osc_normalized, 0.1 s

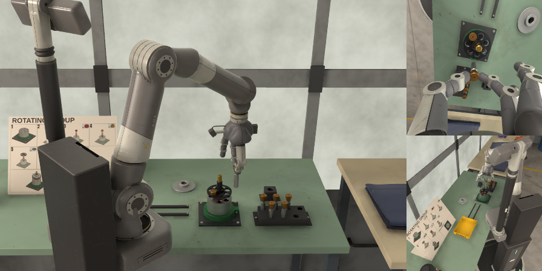R 520 10 207, 2 2 -100, 53 85 3, 16, tips 0 -21 175, 30 94 176, 0 19 178, -30 99 175. Camera -634 -1078 1088, 61 66 -44, 74 -67 1

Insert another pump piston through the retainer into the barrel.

[-0.025, 0.039, 0.002, 0.002, -0.003, 0.021, 0.98, 0.000, 0.000, 0.000, 0.000, 0.000, 0.000, 0.000, 0.000, 0.000, 0.000, 0.000, 0.000]
